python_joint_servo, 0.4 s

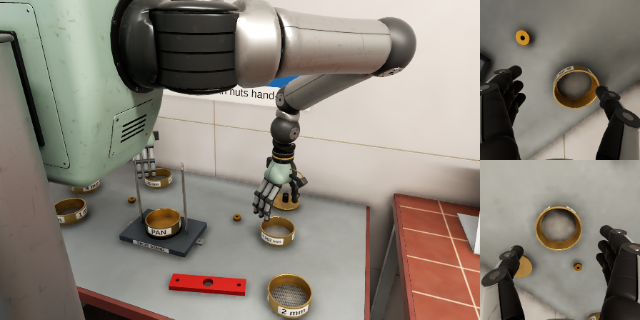R joints 90 47 -123 104 -58 -7 -1, 471 -280 119, 0 0 -100, -82 57 0, 112, tips 0 -65 146, 23 65 147, 0 65 147, -23 65 147. L joints 89 29 -125 76 -55 7 -5, 581 244 100, -1 1 -100, 82 57 0, 109, tips 0 64 145, 23 -62 147, 0 -63 147, -23 -62 147. Torso joints 861. Base. Camera -329 -433 650, 85 29 -43, 33 -94 1
right.servo_j([1.578, 0.826, -2.139, 1.812, -1.017, -0.121, -0.021])
right.gripper.move(0.112)
right.move_thumb(0.000, -0.065, 0.146)
right.move_index(0.023, 0.065, 0.147)
right.move_middle(0.000, 0.065, 0.147)
right.move_ring(-0.023, 0.065, 0.147)
left.servo_j([1.545, 0.499, -2.180, 1.329, -0.967, 0.116, -0.090])
left.gripper.move(0.109)
left.move_thumb(0.000, 0.064, 0.145)
left.move_index(0.023, -0.062, 0.147)
left.move_middle(0.000, -0.063, 0.147)
left.move_ring(-0.023, -0.062, 0.147)
torso.move(0.861)
base.move(0.000, 0.000, 0.000)

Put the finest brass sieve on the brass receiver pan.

right.servo_j([1.502, 0.801, -2.146, 1.749, -0.952, -0.154, -0.056])
right.gripper.move(0.116)
right.move_thumb(0.000, -0.068, 0.145)
right.move_index(0.023, 0.066, 0.146)
right.move_middle(0.000, 0.066, 0.146)
right.move_ring(-0.023, 0.066, 0.146)
left.move_middle(0.000, -0.062, 0.147)
